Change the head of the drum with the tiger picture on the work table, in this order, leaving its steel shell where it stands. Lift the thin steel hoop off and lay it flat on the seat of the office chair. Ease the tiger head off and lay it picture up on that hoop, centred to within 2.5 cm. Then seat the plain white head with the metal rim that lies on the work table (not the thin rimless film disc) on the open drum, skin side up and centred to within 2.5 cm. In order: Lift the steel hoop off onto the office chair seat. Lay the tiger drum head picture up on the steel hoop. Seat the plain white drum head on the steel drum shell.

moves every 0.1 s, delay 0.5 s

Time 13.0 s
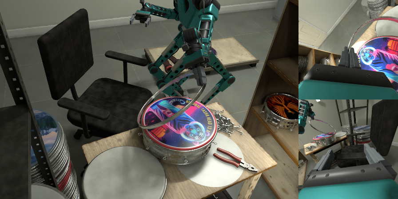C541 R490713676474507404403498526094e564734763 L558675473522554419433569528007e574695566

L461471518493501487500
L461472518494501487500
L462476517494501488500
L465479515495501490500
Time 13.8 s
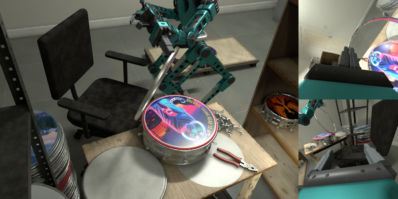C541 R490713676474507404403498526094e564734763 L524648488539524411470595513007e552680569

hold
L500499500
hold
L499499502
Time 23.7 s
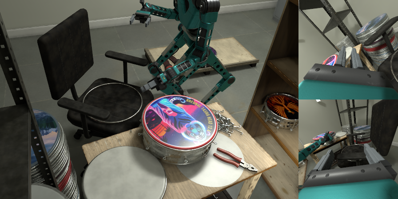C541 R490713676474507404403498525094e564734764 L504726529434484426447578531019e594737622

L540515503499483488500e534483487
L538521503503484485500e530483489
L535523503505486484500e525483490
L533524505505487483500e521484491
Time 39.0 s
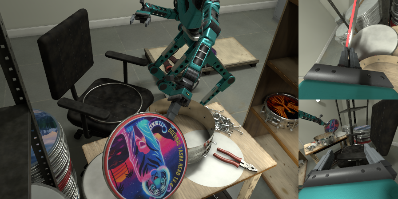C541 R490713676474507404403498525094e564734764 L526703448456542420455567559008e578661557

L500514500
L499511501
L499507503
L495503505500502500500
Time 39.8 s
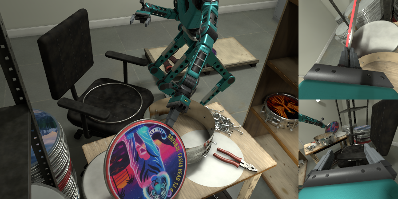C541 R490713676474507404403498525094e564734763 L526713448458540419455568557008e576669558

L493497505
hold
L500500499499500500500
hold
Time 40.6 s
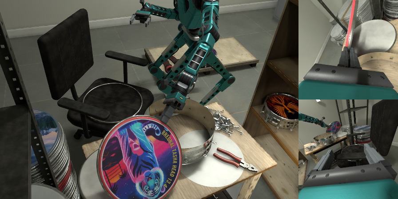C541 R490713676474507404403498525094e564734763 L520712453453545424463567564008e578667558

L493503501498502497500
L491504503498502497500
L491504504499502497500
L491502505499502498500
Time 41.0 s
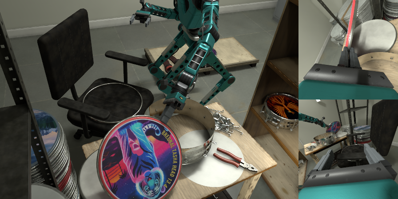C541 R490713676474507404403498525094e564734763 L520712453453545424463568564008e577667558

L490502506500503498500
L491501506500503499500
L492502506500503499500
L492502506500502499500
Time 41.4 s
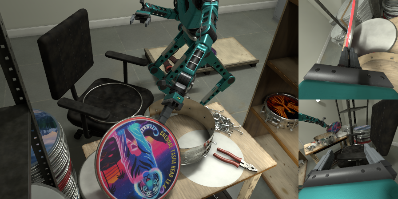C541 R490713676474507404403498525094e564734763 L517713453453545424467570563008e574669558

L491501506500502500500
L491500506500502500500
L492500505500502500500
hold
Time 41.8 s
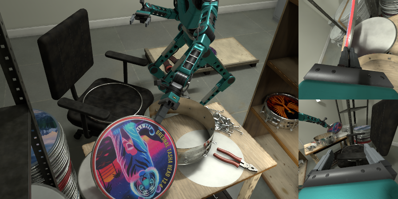C541 R490713676474507404403498525094e564734763 L513714455452546425471572563008e573668559

hold
hold
hold
L496501500500499502500
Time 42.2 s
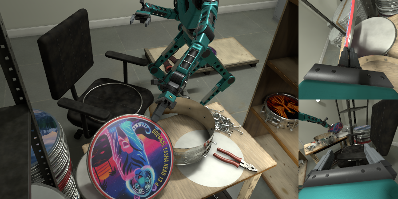C541 R490713676474507404403498525094e564734764 L510715457451547426474573564008e572668559

L493503499499497504500
L491504500499498504500
L491503502499499503500
L491503504499500502500
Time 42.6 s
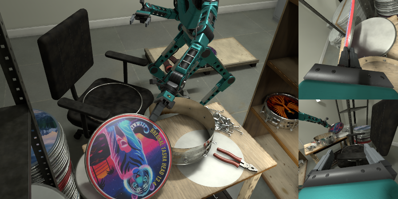C541 R490713676474507404403498525094e564734764 L509715458450546427474573564008e571668559

L490503505499501501500
L491503505499501501500
L491503506498501501500
L491504506
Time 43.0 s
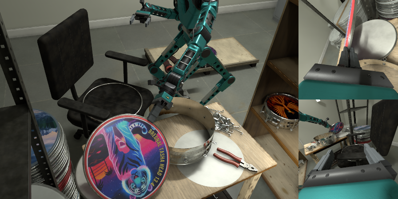C541 R490713676474507404403498525094e564734764 L506716457450543425469572562008e567672561

L491503506499501500500
L491504506499502499500
L491504506498502499500
L492504505498502498500
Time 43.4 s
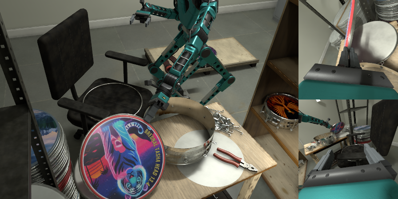C541 R490713676474507404403498525094e564734764 L502717459450541424468573561008e565673562

L491503506498502498500
L492503507499502498500
L492503507499503498500
L492503508499503498500
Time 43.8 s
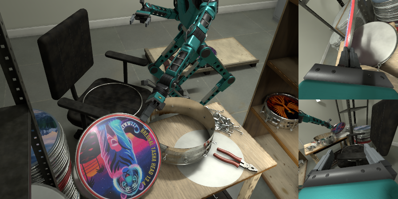C541 R490713676474507404403498525094e564734764 L498719461449540424470575559008e562673563

L494502507499502499500
L496501505
L499500502500501500500
hold
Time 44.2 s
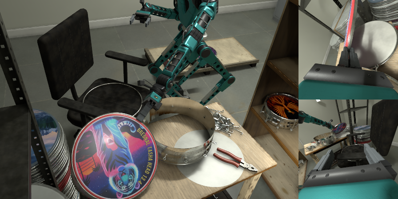C541 R490713676474507404403498525094e564734764 L494721464448539424475578557008e559674564

hold
hold
L500500500500500500500
L501501499500499501500
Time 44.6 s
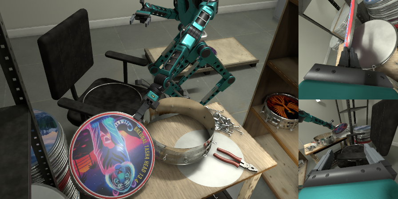C541 R490713676474507404403498525094e564734764 L492721466447539425477579557008e558673564

L502503498500498504500
L503504497500498506500
L504504497500497506500
L505503498501498506500
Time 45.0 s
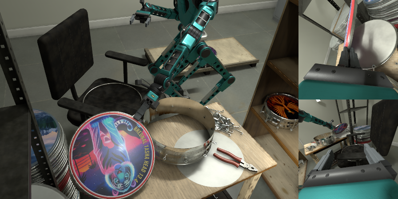C541 R490713676474507404403498525094e564734764 L492721466447539425478579557008e558673564

L502499502502501506500e513499494
L498496506502503505500
L493495509503504505500
L490495510503504504500
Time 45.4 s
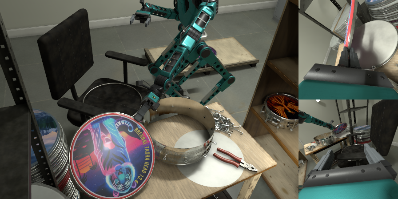C541 R490713676474507404403498525094e564734764 L493723465447537424473578556008e558675565

L491497510501504501500
L491497509501503499500
L490497509501503499500
L492498507500503499500
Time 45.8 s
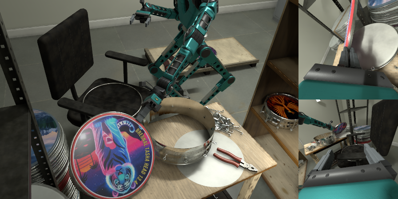C541 R490713676474507404403498525094e564734764 L493723465444534424467575558008e562675563

hold
hold
hold
L498501502498501498500
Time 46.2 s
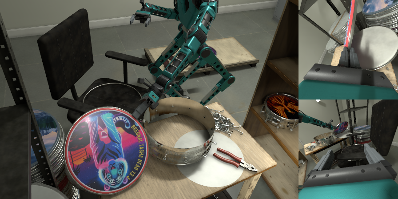C541 R490713676474507404403498525094e564734764 L489721469439535428469572561008e564672562

L495503503497502496500
L493504503497502495500
L493504503496502494500
L493505504496503494500
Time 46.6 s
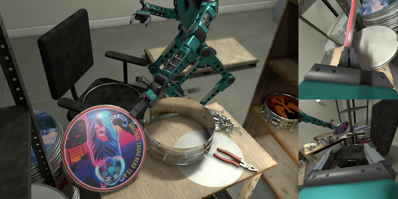C541 R490713676474507404403498525094e564734763 L487721471438536430471573562008e564672562

L493504503497503494500
L494505503497503494500
L495506504496503494500
L496506504496504495500
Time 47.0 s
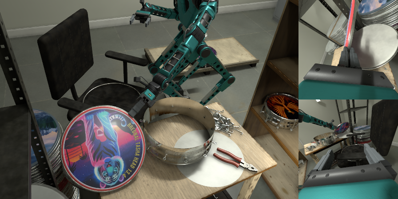C541 R490713676474507404403498525094e564734763 L485722472439537430478577560008e560673564

L497506504496504494500
L497505504497504494500
L496505505497504495500
L496502507497505495500e499492498
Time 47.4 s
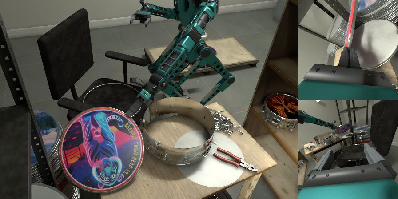C541 R490713676474507404403498525094e564734763 L482724473440539430487581557008e557675565

L498499507499505494500e499483497
L503496504500504494500e504484494
L504497501500503496500e508493495
L502498500e506498497
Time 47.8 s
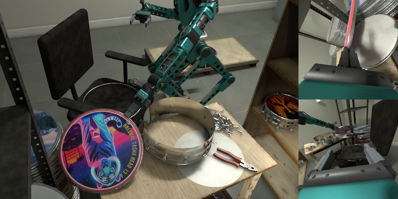C541 R490713676474507404403498525094e564734764 L481727475440541431499586551008e556678567

Le502499500
L500499501501501500500
L500500501500501500500
hold
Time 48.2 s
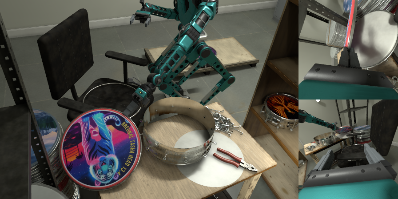C541 R490713676474507404403498525094e564734764 L480727477439544434509587549008e557673565

hold
L501498501502501499500
L503495502502503498500
L505494501502505498500
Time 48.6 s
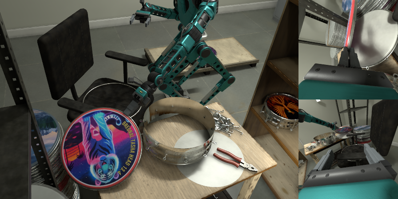C541 R490713676474507404403498525094e564734764 L480726477439545435511586549008e558673564

L505493500502505498500
L506495499501505499500
L504496500501504499500
L503498499
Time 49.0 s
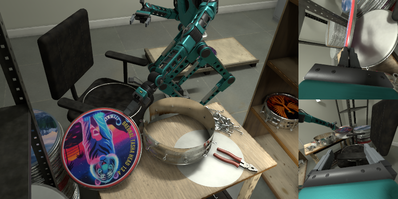C541 R490713676474507404403498525094e564734764 L481726477439546436513586549008e559673564

L500499500
hold
hold
L499496497
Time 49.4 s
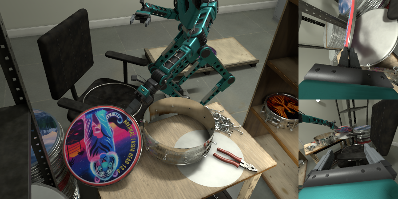C541 R490713676474507404403498525094e564734764 L483723478435549442519584550008e565674562

L498491495501500500500
L496485497
L495480500501499501500
L495477501502498500500
L495476502503497500500
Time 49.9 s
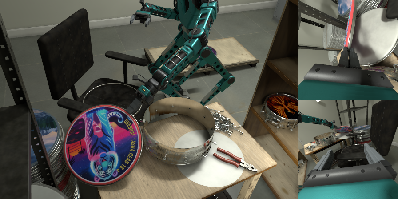C541 R490713676474507404403498525094e564734764 L483723477435550443520584550008e565674562

L497474504504498500500
L500472505505499499500
L503469507506500498500
L504467510508500498500
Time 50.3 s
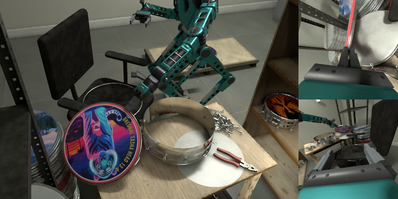C541 R490713676474507404403498525094e564734764 L482716476436552444520583553008e564670562

L506465511508501498500
L506465513508502497500
L508464515508502495500
L508463518508503494500
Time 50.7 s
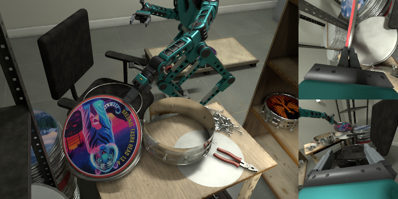C541 R490713676474507404403498525094e564734764 L481704478438557446520578559008e566662560

L508465518508504494500
L508468517507504495500
L506475513505503497500
L504482509504502498500
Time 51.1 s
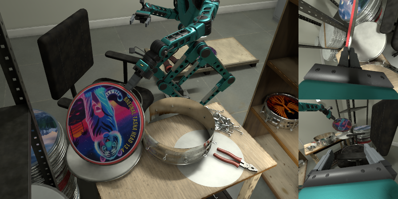C541 R490713676474507404403498525094e564734764 L484689484441567455525568569008e569653560

L501491504
L499497501500500500500
hold
L500500500
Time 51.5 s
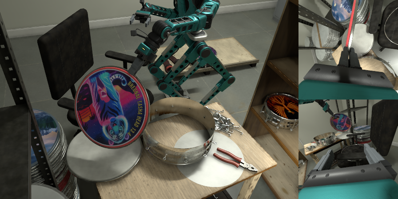C541 R490713676474507404403498525094e564734764 L487676491445576466534558574008e568647561

hold
hold
L498497508499502499500
L495495519498505498500
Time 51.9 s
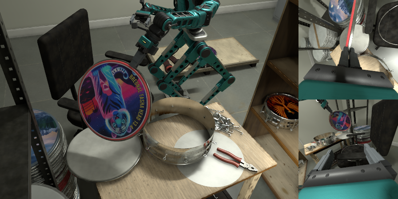C541 R490713676474507404403498525094e564734764 L488671493446579470536554576008e567645562

L493491531496508498500
L492490540496511497500e520494496
L491488546496513496500
L490489549495513496500
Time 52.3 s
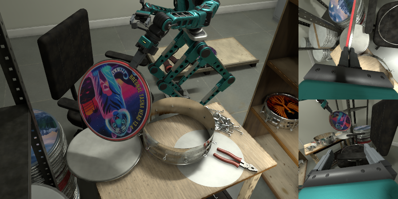C541 R490713676474507404403498525094e564734764 L488671493446579469536554576008e567645562

L490492551495514497500
L490494552496514498500
L490498552496513499500e505495500
L490502552497513499500
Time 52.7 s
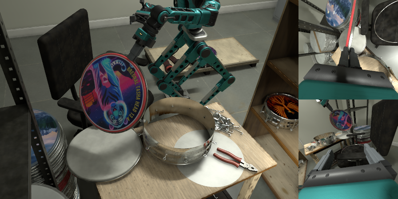C541 R490713676474507404403498525094e564734764 L485668506446580472547556568008e574643560

L491506553498513500500
L491509552498513502500
L492513551498512502500
L493516549498512502500
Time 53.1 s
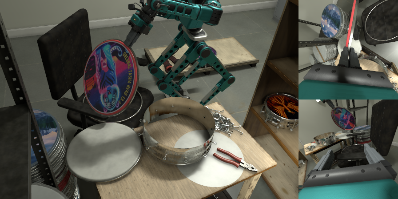C541 R490713676474507404403498525094e564734764 L480664528446581477563557553008e578642560

L495524544498512503500e501503499
L498531536498511504500e503506498
L501536527498509504500
L503540520498507504500
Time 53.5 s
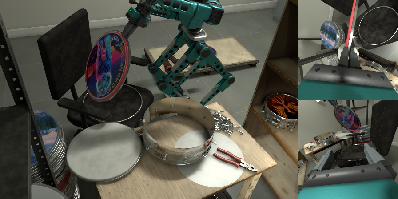C541 R490713676474507404403498525094e564734764 L476667551442580484571560537008e579642560

L503541515499506504500
L504540513499506504500
L504539512499506504500
L504537511499506504500
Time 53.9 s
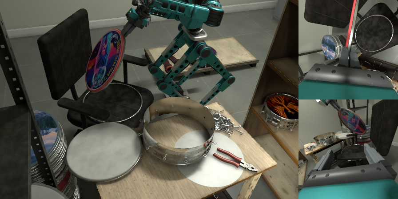C541 R490713676474507404403498525094e564734764 L473677570436577492574564522008e579644559

L503529509499504503500
L503520506499502502500e499503500
L502510504
L500502501500501501500
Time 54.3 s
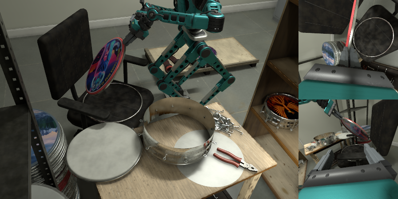C541 R490713676474507404403498525094e564734764 L474695578431572497572569513008e582651557

hold
hold
hold
hold
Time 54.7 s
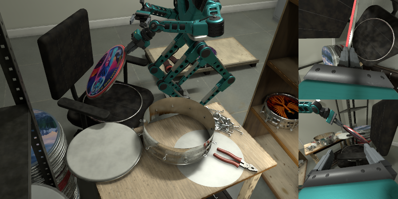C541 R490713676474507404403498525094e564734764 L475708582428569500569572507008e583655557

L500499499
hold
hold
hold
L503506498500500502500
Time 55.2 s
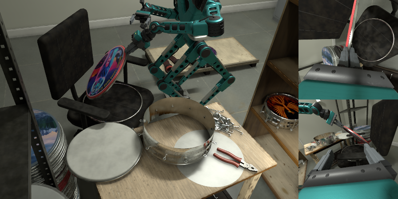C541 R490713676474507404403498525094e564734764 L475709582428569501569572507008e583655557

L507515496499501505500
L511525495499502508500
L514532494499502509500
L515533494499503509500
L514531494499503509500
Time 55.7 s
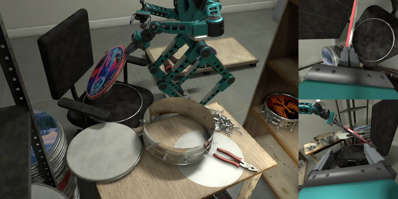C541 R490713676474507404403498525094e564734764 L476710582427568500568573507008e584656557

L512526495499502507500
L509518497499501505500
L505510498500501504500
L504508499500501503500
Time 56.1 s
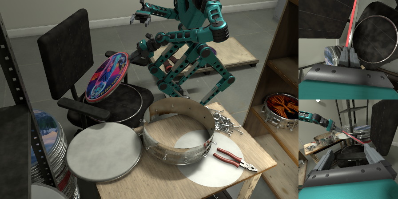C541 R490713676474507404403498525094e564734764 L481721580420559501559580504009e589661556

L504509498499500503500
L504509498499501503500
L504509498500501503500
L503508498500500503500
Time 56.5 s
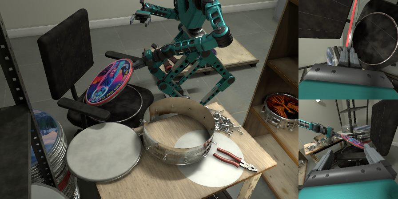C541 R490713676474507404403498525094e564734764 L485731578414551503551586501009e594668557

L503509498500500504500
L504511497500501505500
L506515496500501505500
L505516496500500505500
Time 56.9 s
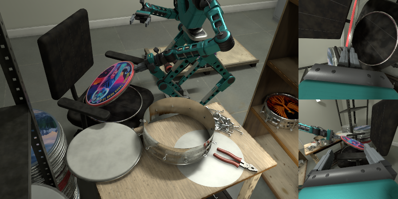C541 R490713676474507404403498525094e564734764 L487735577412548505548588500009e598674558

L505516496500500505500
L507521496500501507500
L510530494499501509500
L512536492500500510500e515553544
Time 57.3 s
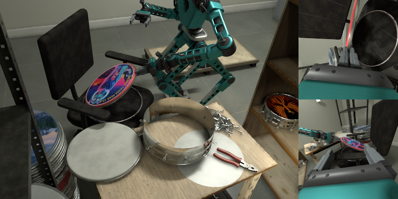C541 R490713676474507404403498525094e564734764 L489740576410543506543590499009e603683561

L511536493500500511500e505544541
L508533495500500511500e497537538
L507531498500500509500e491531535
L505528499500499508500e486525529
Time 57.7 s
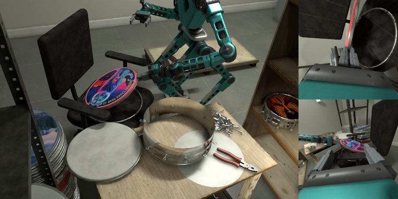C541 R490713676474507404403498525094e564734764 L492749575407535507535594498009e610698569

L504527499501499508500e482521524
L504527499501500508500e478517520
L504526500501500507500e474514516
L503524501501499506500
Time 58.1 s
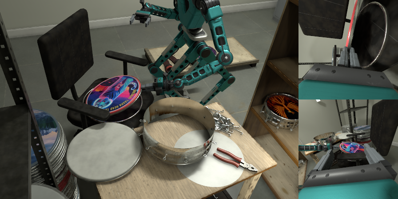C541 R490713676474507404403498525094e564734764 L497767572402518508518598498009e612722591

L502520500
L501517500500500501500
L501517500
L500515500500500498500
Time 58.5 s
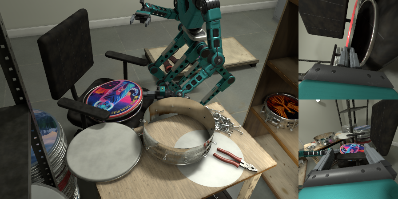C541 R490713676474507404403498525094e564734764 L499777572401508508508600499009e605728598

L500511500500500496500
L500507499501501495500
L500504499
L500502500500500498500
